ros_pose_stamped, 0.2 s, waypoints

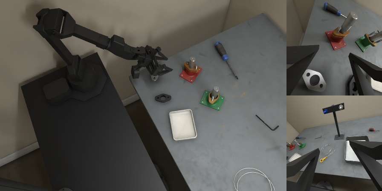R 262 -477 318, 88 22 -42, 24 -97 -1, 66. L 429 302 94, 71 -24 -66, -17 -97 17, 66. Camera 140 -240 1086, 11 42 -90, 89 -44 -9
right_pose: {position: {x: 0.2623, y: -0.4767, z: 0.3175}, orientation: {x: -0.837, y: -0.101, z: -0.534, w: 0.070}}
right_gripper: {position: 0.0660}
left_pose: {position: {x: 0.4287, y: 0.3023, z: 0.0940}, orientation: {x: 0.910, y: -0.043, z: 0.398, w: 0.113}}
left_gripper: {position: 0.0660}

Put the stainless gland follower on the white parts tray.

right_pose: {position: {x: 0.2623, y: -0.4767, z: 0.3176}, orientation: {x: -0.837, y: -0.101, z: -0.534, w: 0.070}}
left_pose: {position: {x: 0.4067, y: 0.3029, z: 0.0873}, orientation: {x: 0.916, y: 0.060, z: 0.390, w: 0.063}}
left_gripper: {position: 0.0658}
